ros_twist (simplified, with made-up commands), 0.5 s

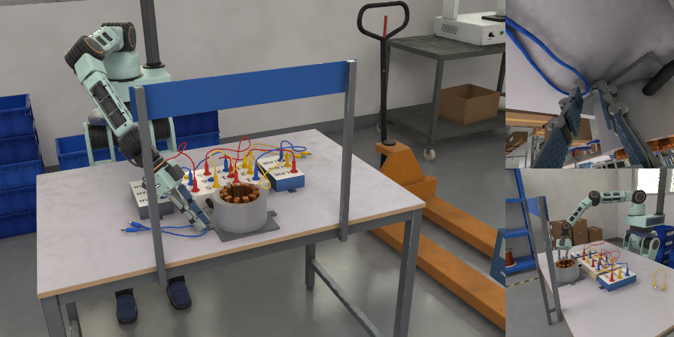R 755 81 830, 37 50 -78, -80 60 0, 24. Base. Camera 1983 -203 1546, -86 31 -41, 35 94 -3

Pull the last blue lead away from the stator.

twist: {linear: {x: -0.001, y: 0.001, z: -0.007}, angular: {x: -0.01, y: 0.00, z: 0.00}}
gripper: {position: 0.000}
cmd_vel: {linear: {x: 0.000, y: 0.000}, angular: {z: 0.000}}
